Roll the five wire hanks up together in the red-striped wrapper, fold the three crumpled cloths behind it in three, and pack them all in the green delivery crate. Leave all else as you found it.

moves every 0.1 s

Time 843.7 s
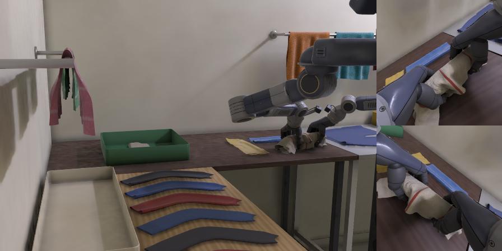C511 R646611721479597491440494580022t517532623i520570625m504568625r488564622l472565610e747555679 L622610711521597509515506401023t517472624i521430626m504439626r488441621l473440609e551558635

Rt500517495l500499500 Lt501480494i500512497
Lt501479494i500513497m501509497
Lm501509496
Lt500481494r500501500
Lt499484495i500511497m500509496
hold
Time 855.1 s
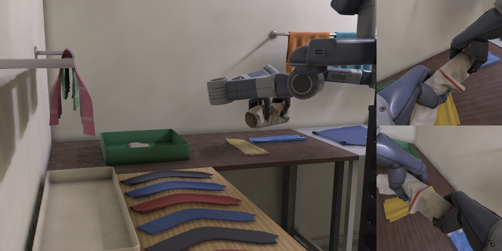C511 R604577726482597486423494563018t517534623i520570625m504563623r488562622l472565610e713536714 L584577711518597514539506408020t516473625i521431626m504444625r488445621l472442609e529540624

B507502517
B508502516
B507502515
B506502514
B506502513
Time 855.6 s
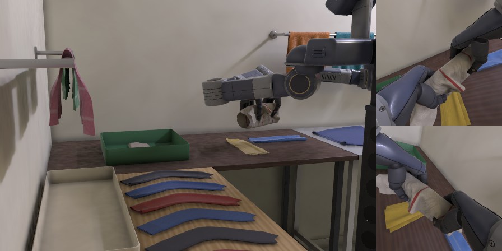C511 R594577726483597485419494558018t517534623i520570625m504563623r488562622l472565610e703536720 L574577709517597515544506410020t516473625i521431626m504444625r488445621l472442609e525540619

B505501511
B504501509
B503501507
B502500504
hold
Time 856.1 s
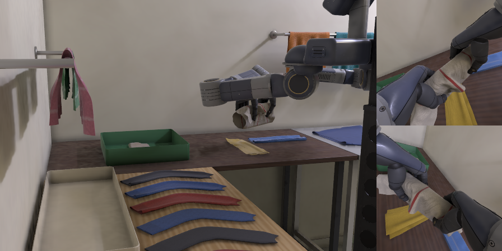C511 R588577725483597485417494556018t517534623i520570625m504563623r488562622l472565610e698536723 L570577708516597515547506412020t516473625i521431626m504444625r488445621l472442609e523540617

B500500502
B501501504
B503501506
B504501508
B505501511
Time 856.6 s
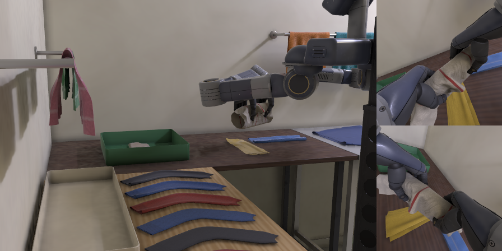C511 R586577725483597484416494554018t517534623i520570625m504563623r488562622l472565610e695536725 L567577708516597516548506413020t516473625i521431626m504444625r488445621l472442609e522540616

B506501513
B507502514
B507502515
B507502516
B507502517
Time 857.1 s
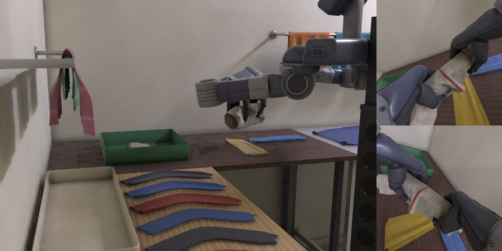C511 R576577724484597483413494550018t517534623i520570625m504563623r488562622l472565610e686536730 L559577706515597516553506415020t516473625i521431626m504444625r488445621l472442609e519540611

B507502517
B507502516
B507502515
B507502514
B506501513
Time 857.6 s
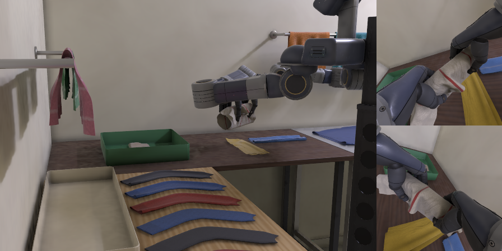C511 R567577722485597483411494545018t517534623i520570625m504563623r488562622l472565610e675536734 L551577703514597517558506419020t516473625i521431626m504444625r488445621l472442609e516540606

B505501512
B504501509
B503501506
B502500504
hold
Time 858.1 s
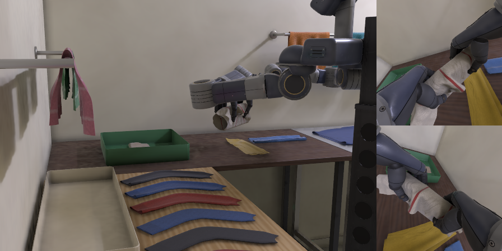C511 R561577721486597482409494542018t517534623i520570625m504563623r488562622l472565610e669536736 L545577701514597518561506421020t516473625i521431626m504444625r488445621l472442609e514540603

B500500502
B501501503
B503501506
B504501509
B505501511
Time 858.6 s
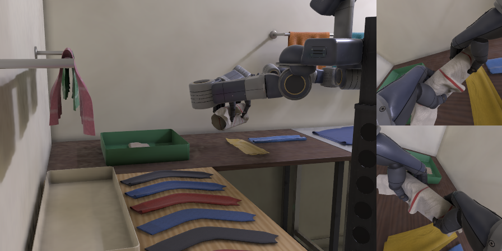C511 R558577720486597482409494540018t517534623i520570625m504563623r488562622l472565610e666536737 L543577700513597518562506422020t516473625i521431626m504444625r488445621l472442609e514540601

B506502513
B507502514
B507502515
B507502516
B507502517
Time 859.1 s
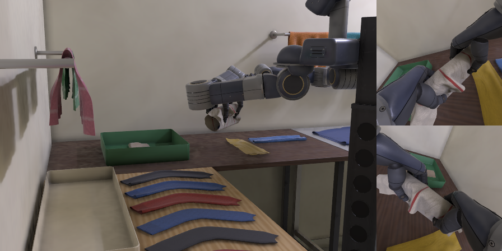C511 R549577717487597481406494535018t518534623i520570625m504563623r488562622l472565610e656536741 L535577696512597519566506425020t516473625i521431626m504444625r488445621l472442609e511540596

B507502517
B507502516
B507502516
B507501515
B506501513
